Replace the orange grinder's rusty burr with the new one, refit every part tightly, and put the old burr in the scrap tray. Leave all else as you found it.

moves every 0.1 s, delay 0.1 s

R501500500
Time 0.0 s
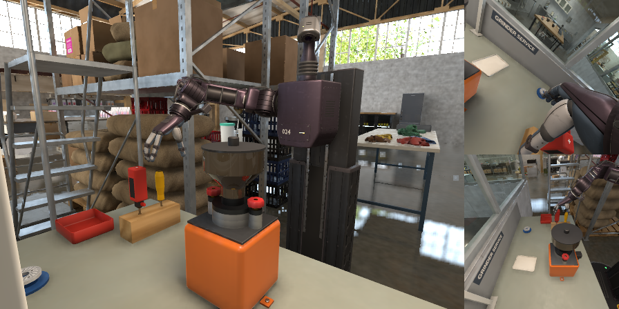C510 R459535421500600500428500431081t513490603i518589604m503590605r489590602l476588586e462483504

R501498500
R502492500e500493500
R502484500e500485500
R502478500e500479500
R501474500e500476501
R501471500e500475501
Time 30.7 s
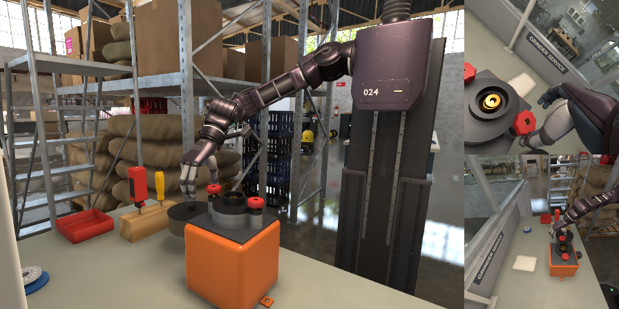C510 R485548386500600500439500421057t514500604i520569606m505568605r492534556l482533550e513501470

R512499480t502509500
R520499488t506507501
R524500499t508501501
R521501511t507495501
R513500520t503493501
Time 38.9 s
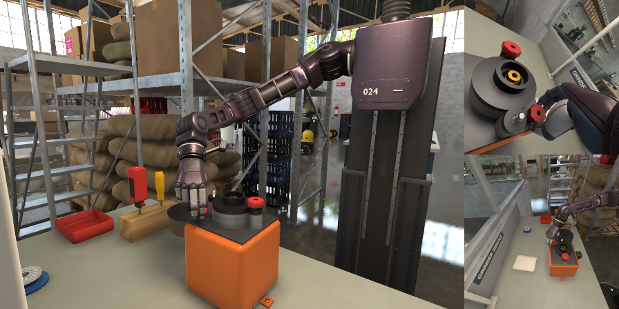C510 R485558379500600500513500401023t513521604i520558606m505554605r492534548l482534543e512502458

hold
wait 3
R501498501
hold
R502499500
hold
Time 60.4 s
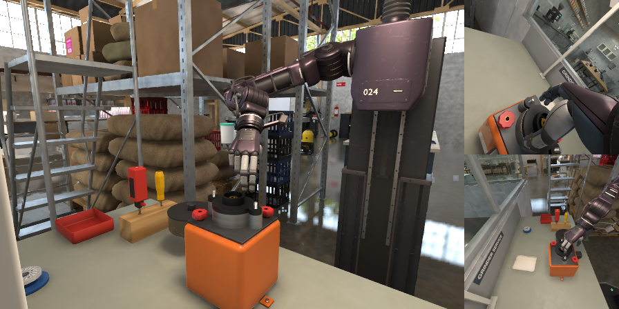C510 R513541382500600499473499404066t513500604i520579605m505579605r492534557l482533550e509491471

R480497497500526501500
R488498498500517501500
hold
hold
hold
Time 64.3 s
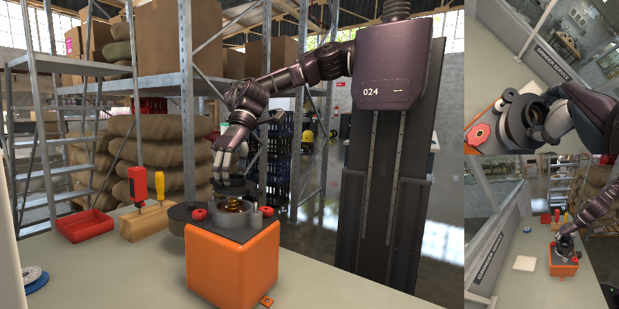C510 R504539381501600501439501420042t514512605i521568605m505566605r491535547l482535543e509493467

R503498514
R504497528
R504497539
R504499542
R504504542
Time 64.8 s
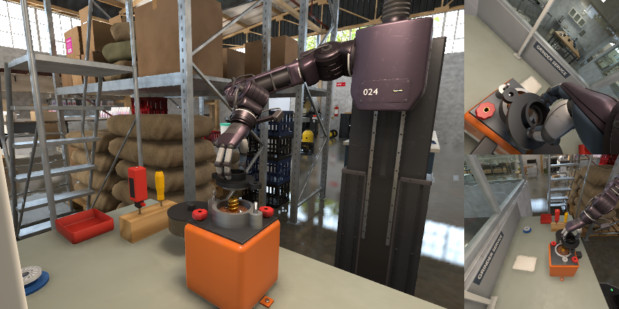C510 R505539394500600500439501421042t514512605i521568605m504566605r491536547l482535542e509488477

R505510541t503543482m500480493
R506516539
R506521536
R505526533
R505529529
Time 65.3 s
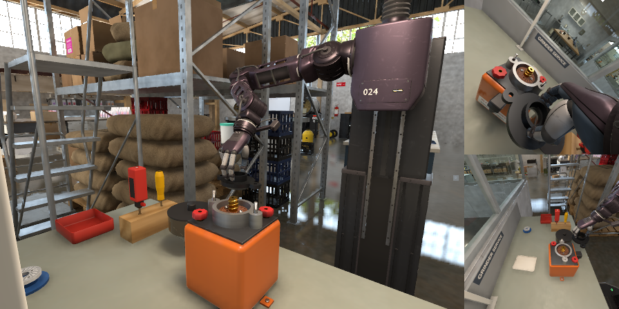C510 R507547415500600500439500420042t513512605i521568605m505566605r491536547l482535542e514477494

R505534524
R504537519500499500500
R503540511500498500500
R502542505
R502543501501498500500
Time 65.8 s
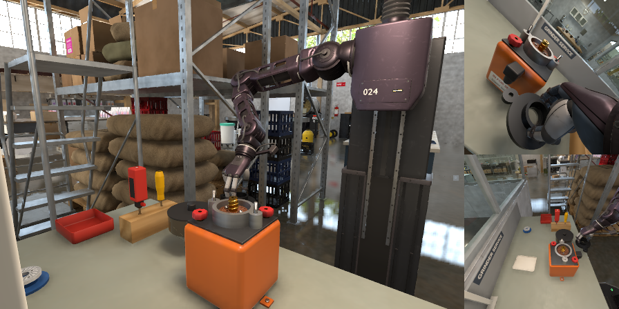C510 R508567425500600500441500419042t513512605i521568605m505566605r491536547l482535542e516479496

R501542499
R501541499500498500500
R501538499e505527489
R501529500500499501500
R500518499
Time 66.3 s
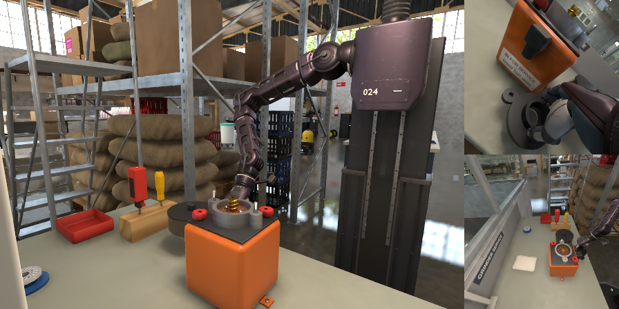C510 R509590425501600501443501418042t513512605i521568605m505566605r491536547l482535542e518496491

R501513500
R501510499500500500500
R501505500
hold
hold
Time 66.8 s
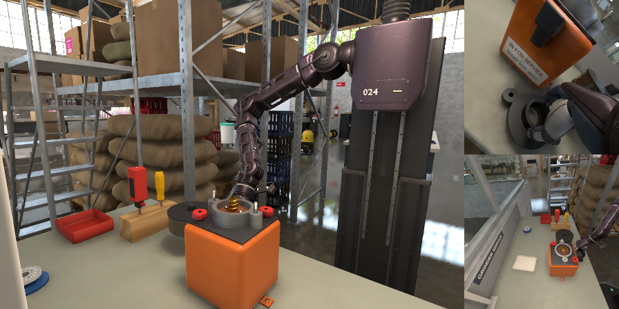C510 R509596425500600501444501417042t513512605i521568605m505566605r491536547l482535542e520502489

hold
R501499499t500524494i498487498m501489497
Rt499500500i500499500m500499500
Rt500498500i500502500m500502500
Rt501497500i500504500m499504500
Rt501490499i500511500m500510500r500500501l500500501
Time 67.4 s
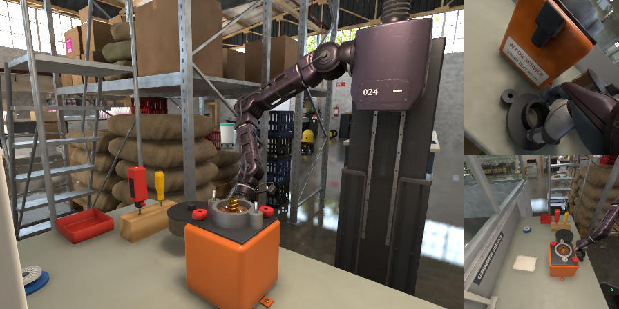C510 R509596425500600501444501417047t512509605i521569605m505567605r491536547l482535542e520502489

Rt501486499i500513500m500513500r500498505l500498504
Rt500491500i500506500m501507500r500499504l500499503
R500500500t500498500i499500500r500498503l501499505
Rt499502501r500500504
Rt500503500l501499503
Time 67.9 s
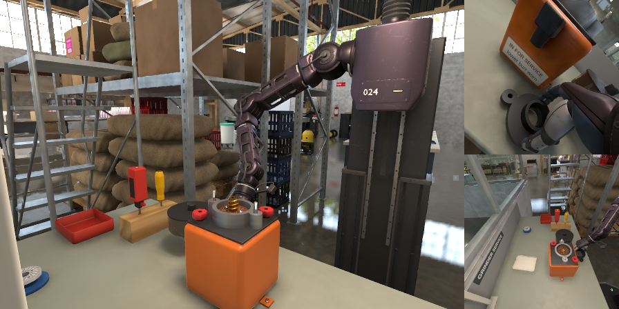C510 R509596425500600501444501417070t513497604i520580606m505579605r492534551l482534546e520502489

Rt500502500i500499500
Rr500500502l500500501
Rl500500501
R501492499
R501477499
R500462499
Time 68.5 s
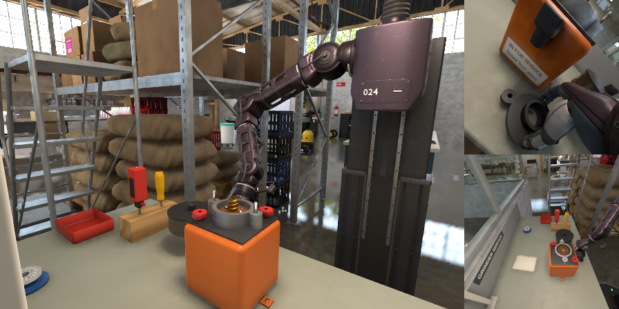C510 R509595425500600501444501417066t513500604i520579606m505579605r492534555l482533550e520501489

R500451499
R501447499
R501444498
R500446492
R498450483
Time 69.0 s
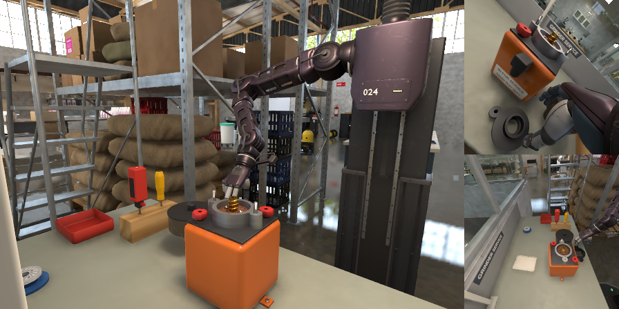C510 R508569425500600501444501417066t513500604i520579606m505579605r492534555l482533550e516482495

R496454472
R495460464
R496466457t500513500i500489500m500488500
R496473452500501500500
R497481449499503500500i500490500m500489500e489526462
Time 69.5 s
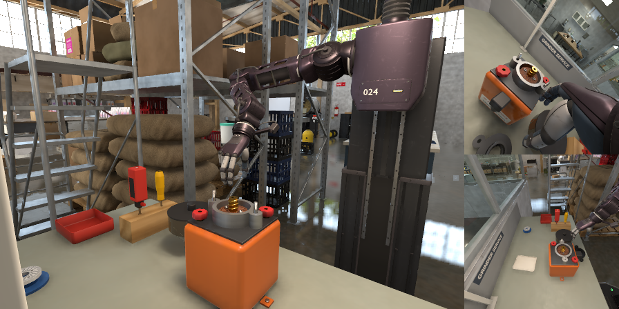C510 R506546410500600501444501417061t513503605i520576606m505576605r492534555l482533550e513479492

R498491446499504500500e490528454
R498498450499504501500t500503500e493525454
R498504460t501517497i499491498m500492498r500500498l500500498
R498504475t500505499i500496499m500497499r500500499l500500499
R500502490t499496500i500501500m500502500r500500501l500500501
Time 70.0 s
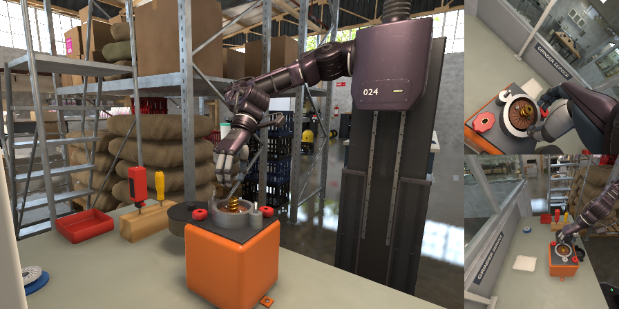C510 R504542384500600500439500421034t513517604i520564605m505563605r492534555l482533550e509492470

R501500499r500500501l500500501
hold
R501500500
hold
hold
hold
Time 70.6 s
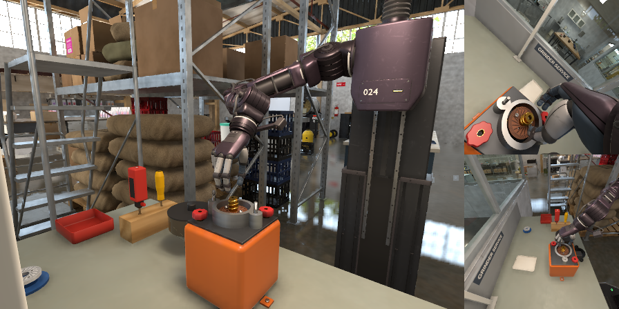C510 R504543381500600500439499421039t512513604i520565605m505565605r492534555l482533550e509494467

R501509500501501500500
R500518499
R500520499
R501516499
R501509500
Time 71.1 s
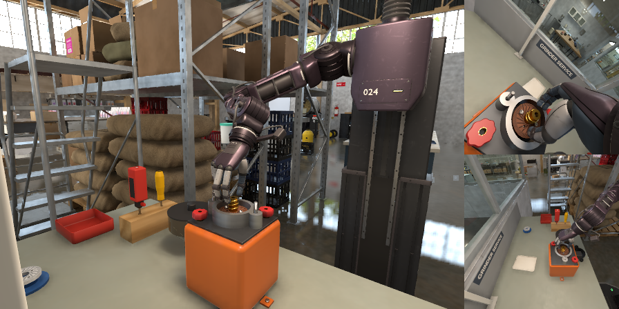C510 R504550381500600501439501421039t512513604i520565605m505565605r492534555l482533550e510496466

hold
hold
Rt500506500i500494500m500495500
Rt500512500i500488500m500489500
Rt500512500i500488500m500488500
Rt500510500i500494500m500490500
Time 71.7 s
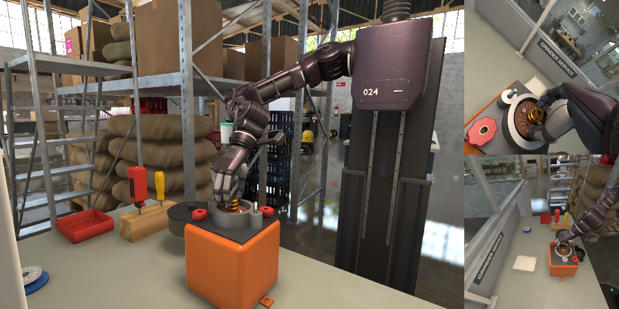C510 R504551381500600500439500421029t512518604i520559606m505560605r492534555l482533550e510497466

Rt500503500i500499499m500495500
Rt501501499i499495498m500499499
Rt502509497i499491498m499496498r500500498l501500498
Rt502513495i499490497m499495497
Rr500500497
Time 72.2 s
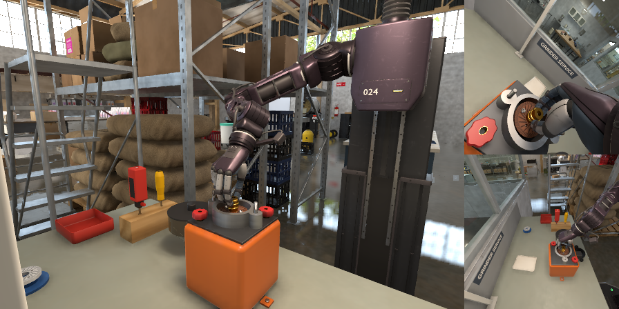C510 R504551381500600500439500421016t512525604i520554605m505552605r492534555l482533550e510497466

Rt501514496i498489497m500495498l501500498
Rt502512497m500496499r500500498
Rr500500498l500500498
Rt502513496i498488496r500500498l500500498
R502498500
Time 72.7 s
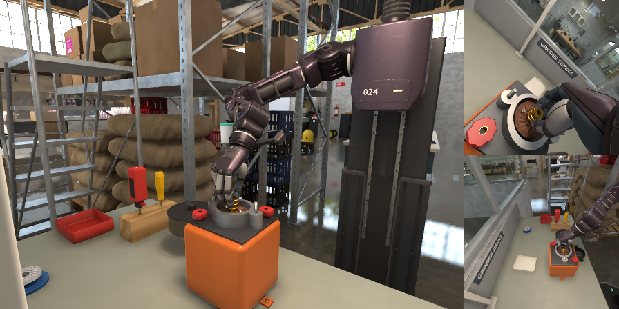C510 R504551381500600500439500421013t512526604i520554606m504550604r492534551l483533546e510497466

R502492500r500500498l500500498
R502485500t502515495i498487496m501496498r500500498
R502481500t502514496m501496499r500501498l500501499
R501483500l500501499
R502489500
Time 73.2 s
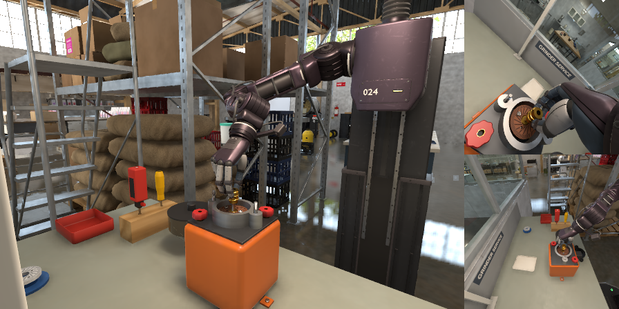C510 R504545381500600500439500421013t512526604i521554606m505550604r492534548l482533544e510496467

Rr499501499l500501499
Rt503514495
Rt503516494r500501499
Rt504518494i497487496m499496498r500501499
Rt504520493i496485495m499494497
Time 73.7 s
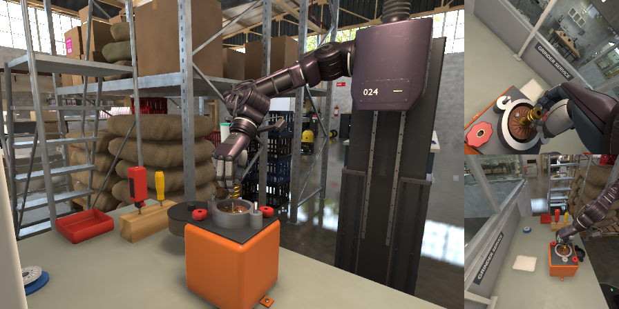C510 R504544381500600500439500421012t512526604i521553606m505549605r492535547l482535543e509495467

R501499498t504520492
R502499487t504521492i497482494m500493497
R504500474
R506501463
R507503458i495482493m500496498
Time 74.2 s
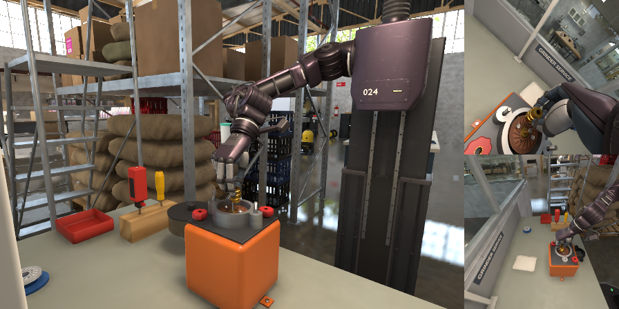C510 R505544374500600501439500421010t512527604i523553606m505547604r491536547l482535543e509497461

R506513468t503518493m500498499
R504523483t504520492m500497499
R502523495
R501517500i496481493e503505500
R501513501t503517494i496482494m501499500e501502501
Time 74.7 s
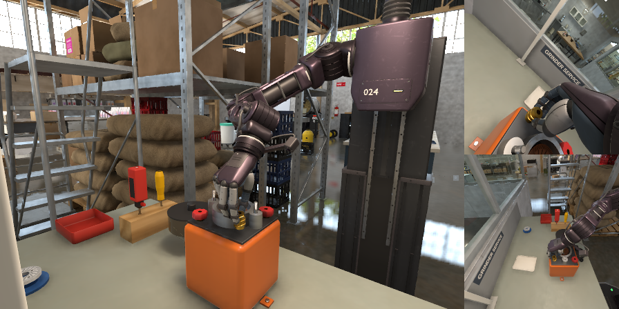C510 R506552362500600501439501421011t513527604i521554606m505547604r491536547l482535543e513503448

R502510500t502514495i497484494m501500500
R502505500
Rt501513496i497484494m500501500
Rt502516494i496484494m500499500
Rt502515495m500501500
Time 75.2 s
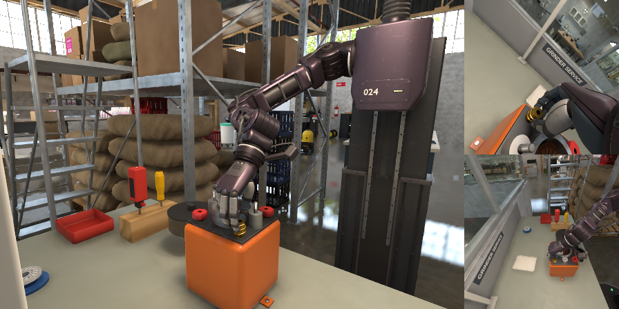C510 R506556362500600500439500421012t513526604i521554606m505547604r491536547l482535543e513504448

R501500500t502511496i498488496
Rt500504499i500496499m500501500
Rt500499500i500501500
Rt500497500i500503500m500503500
Rt500495500i500505499m500505500
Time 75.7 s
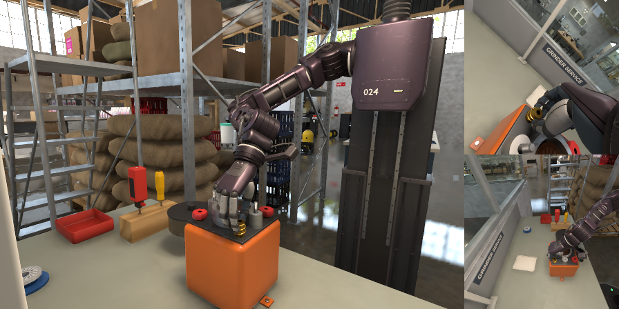C510 R506556362500600500439500421014t512525604i521556606m505548604r491536547l482535543e513504448

Rt500487500i500512499m500517501r500500503l500500502
Rt500490500i499509499m500515501r500499503l500499503
Ri499505500m500510501r500498506l501498505
Rt500499500i499500500r500499503l500499503
Rl500500503
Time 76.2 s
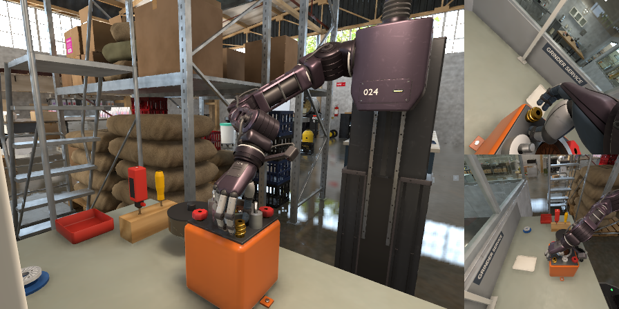C510 R506556362500600501439500421039t512514604i520566605m505564605r492534552l482533547e513504448

Rr500500502l500500501
Ri500499500l501499502
Rl501500501
Rr500500502l500500501
Rl500500501
R501497500
R501485500
R501472500500498500500t500499501i500501500m500501500
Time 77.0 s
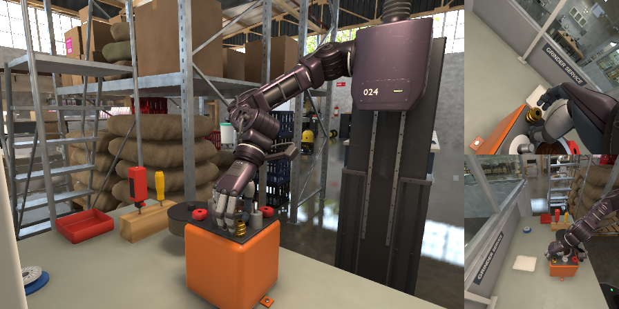C510 R506555362500600501439500421038t512514604i520565606m505565605r492534555l482533550e513504448

R503470502499490500500
R505476504497481499500t500499500
R506486506496474499500
R507493506496470499500
R507497506496469499500
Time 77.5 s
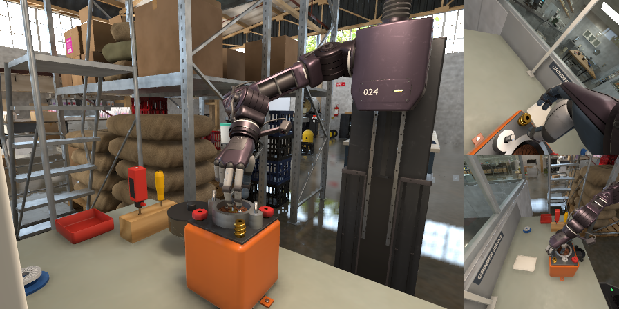C510 R508543364501600496465497406040t512513604i520565606m505566605r492534555l482533550e510497454

R507498506496468499500
R507498507495468500500
R508498507495468500500
R508498507496468499500
R509498507496467499500
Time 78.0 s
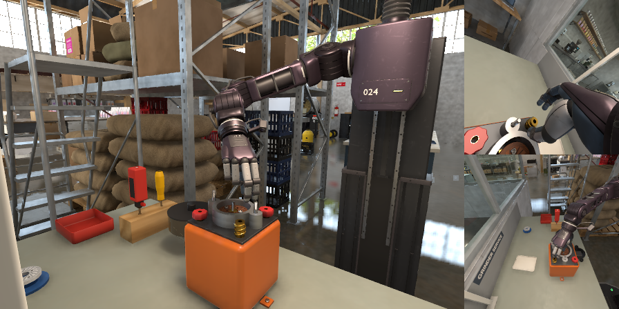C510 R511543367506599490523489403040t512513604i520565606m505566605r492534555l482533550e508492459

R510498507495467499500
R511499508495468499500
R510500508496470499500
R509500507496473500500
R506499504498483500500
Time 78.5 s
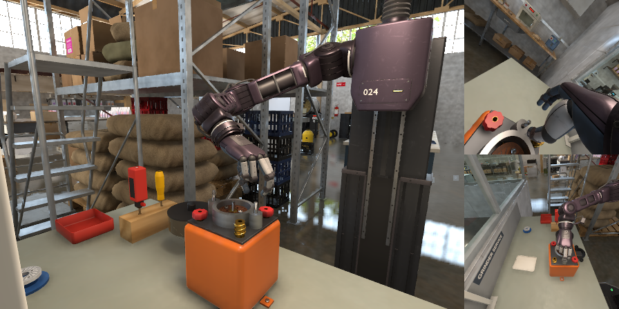C510 R516542372514598488571481432040t512513604i520565606m505566605r492534555l482533550e509495454

hold
R501499500500499500500
hold
hold
B500499500
B500492500
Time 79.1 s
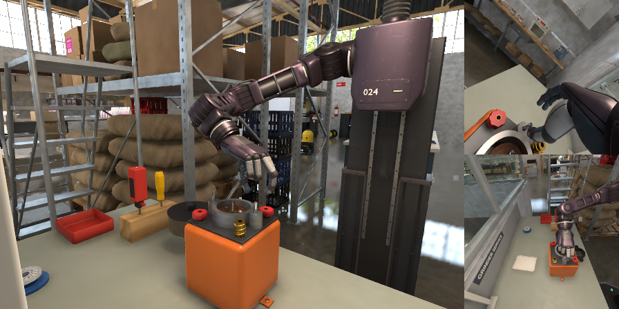C510 R517542372516598488577480440040t512513604i520565606m505566605r492534555l482533550e509496452

B500480500
B501467501
B501457501
B501453501
B501455501
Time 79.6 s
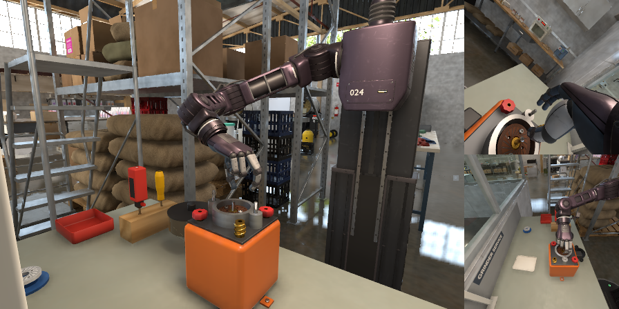C510 R507542379515598488578481440040t512513604i520565606m505566605r492534555l482533550e499496459

B501461501
B500472501
B500486500
hold
hold
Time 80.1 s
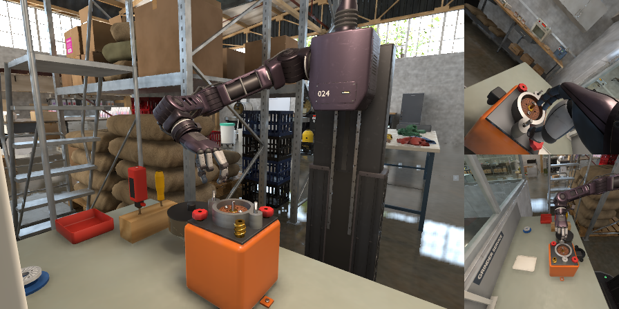C510 R492542390516598488578480440040t512513604i520565606m505566605r492534555l482533550e485496469

hold
hold
hold
hold
R502500500
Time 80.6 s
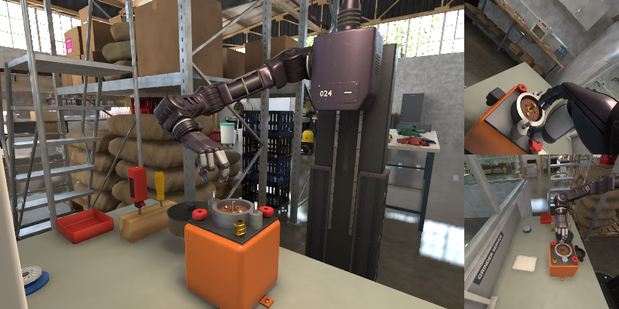C510 R493542390516598488578480440040t512513604i520565606m505566605r492534555l482533550e485496469

hold
hold
hold
R501500500
R502501499
hold
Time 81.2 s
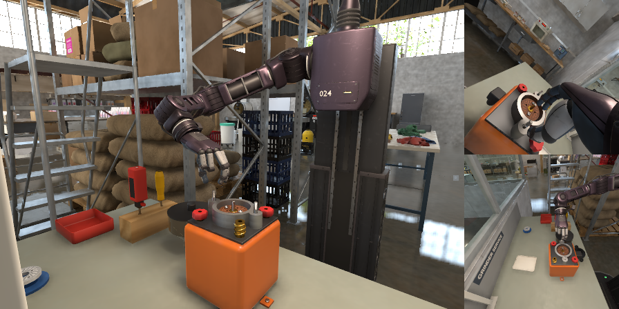C510 R493542390516598488578480440040t512513604i520565606m505566605r492534555l482533550e485496469

hold
hold
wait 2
R501512499500500501500
R501524498
R501526497
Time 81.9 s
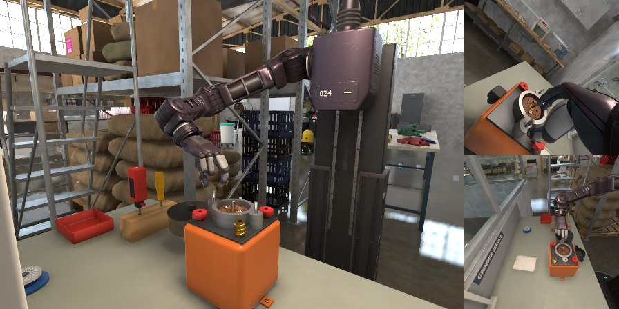C510 R493546389515598488578481440040t512513604i520565606m505566605r492534555l482533550e485497469

R501520498
R501516500
R501514501
R501508500
hold
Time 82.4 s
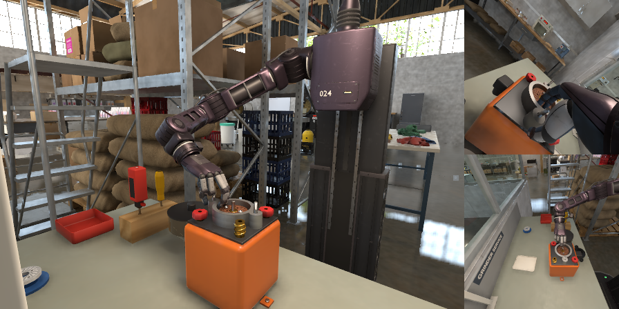C510 R493556389515598488578481440040t512513604i520565606m505566605r492534555l482533550e488502466

hold
Rt500506500i500494500m500494500
Rt500512500i500487500m500488500
Rt500512500i500487500
Rt501504499i499496499m500499499
Rt502517495i498492497m500494496r500500498l500500498
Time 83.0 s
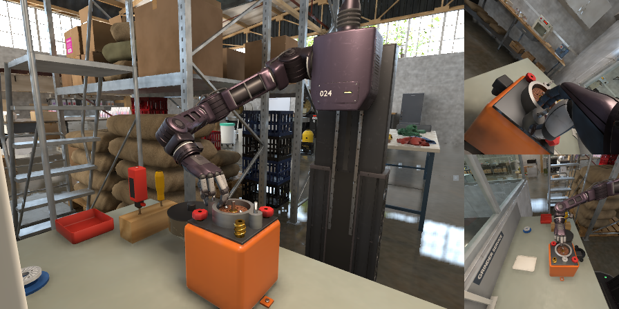C510 R493556388515598488578480440031t512517605i521560607m505561606r492534555l482533550e488502466

Rt504529490i498486495m499488494l501500498
Rt504531488i498483494m499485494r500500497
Rt504530488i498481494m499483494l501501498
Rr500500498l501500498
Ri498481495r500500498l500500498
Rt505530489r500500498l500500498
R501500501
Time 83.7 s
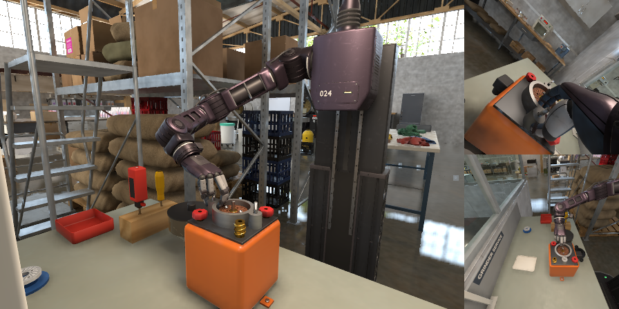C510 R493556389515598488578481440028t511520604i520561605m505561605r492534551l483533546e488502466

R501496501499500499500r500500498l500500498
R500491501498500497500
R501485501
R501482501t506530488r500501498l500501499
R501480500
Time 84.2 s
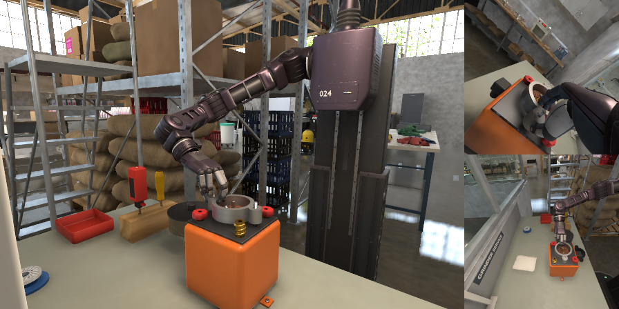C510 R493552389517598487577478441028t511520604i520560606m505561605r492534549l482533544e488502467

R501480500
R501480501500500500500
R502480501501500501500
R502479500501500502500r499501499l500501499e494488502
R501481500501500502500e495488502
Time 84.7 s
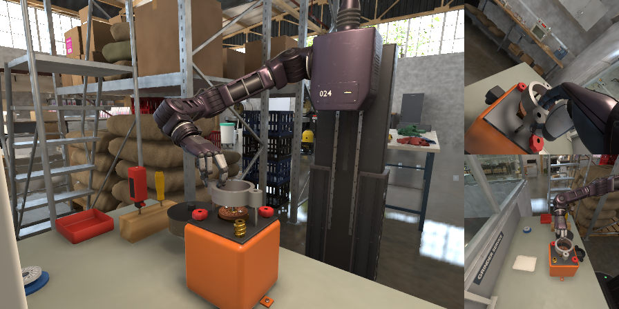C510 R493543389516598488578480440028t512520604i520560606m505561605r492535547l482534543e486498468

R501488501
R502495500
hold
hold
hold
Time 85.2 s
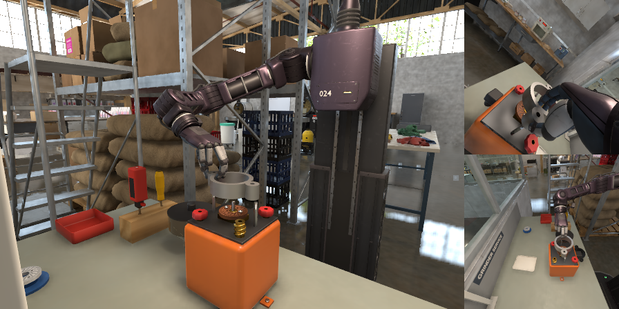C510 R493539389514598489578482440028t514520604i520560606m505560605r491535547l482535542e484495468

Rt502531488r500501500
hold
R502499500
R503499500
hold
hold
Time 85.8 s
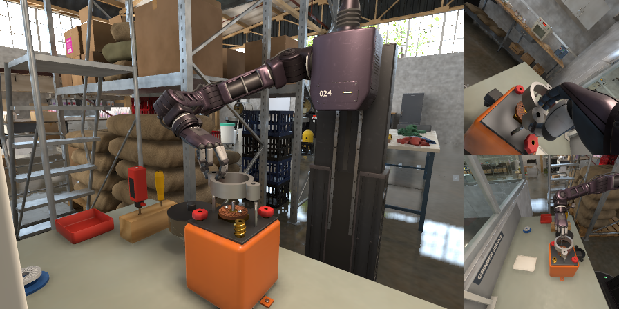C510 R493539389515598489578482440028t513520604i520560606m505560605r491536547l482535542e484495468

hold
R514498495500506499500
R529498489500511499500t501530488
R540499485500515500500
R544499483499517500500
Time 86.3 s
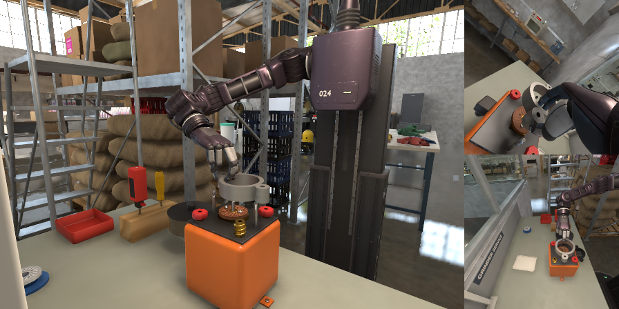C510 R501539385514598488571482432028t512520604i520560606m505560605r491536547l482535542e485495469

R546499481499518500500
R546498481499518500500
R546498481499518499500
R547498481499518499500
R547498481500518499500
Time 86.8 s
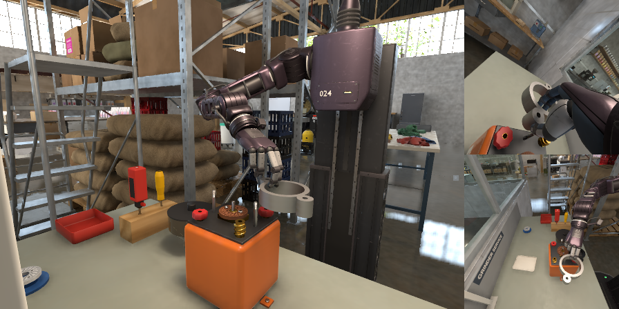C510 R524539375508598484546482413027t510520604i520560606m505560605r491536547l482535542e486499465

R546499481499518500500t505530488
R544503481499518500500
R540510483499517500500
R530525488499512500500
R517538493499507500500
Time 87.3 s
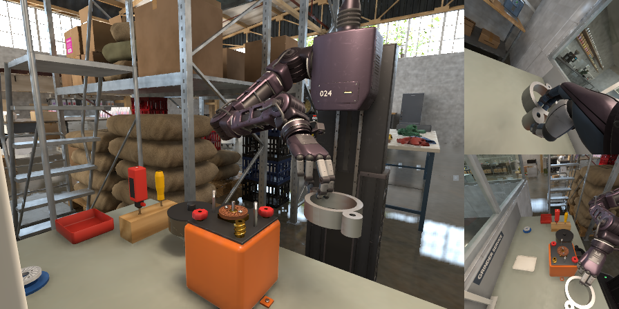C510 R547543365504598482517482403027t511520604i520560606m505560605r491536547l482535542e500514450

R506546498e516518507
R502548500e512515509
R500548501e513514509
R500548501e514514508
R500548501e515513506
